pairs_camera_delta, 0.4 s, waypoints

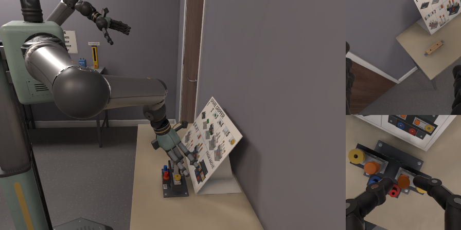R 11 168 867, 30 79 53, 58 29 -76, 25, tips 0 -22 145, 23 102 129, 0 20 147, -23 100 132. L -300 -445 1283, 78 62 6, -48 66 -58, 126, tips 0 76 145, 23 -74 147, 0 -74 147, -23 -74 147. Camera 657, 3 -91 -41

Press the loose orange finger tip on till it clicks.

R: position x=+2 y=-19 z=-8 rotation rx=+0.0 ry=+0.0 rz=-0.1 grip=-12 thumb thumb_x=+0 thumb_y=+6 thumb_z=+0 index index_x=+0 index_y=+1 index_z=+0 middle middle_x=+0 middle_y=-7 middle_z=+0 ring ring_x=+0 ring_y=+3 ring_z=-3 | L: position x=+0 y=+0 z=+0 rotation rx=-0.1 ry=+0.0 rz=+0.0
